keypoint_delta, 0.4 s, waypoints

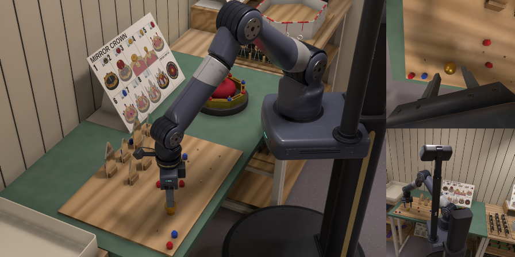R -70 1042 1119, 0 100 1, -4 -1 100, 52. Base. Camera 1119, 0 59 81, 100 1 0

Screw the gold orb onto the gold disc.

R500538500 B500500500
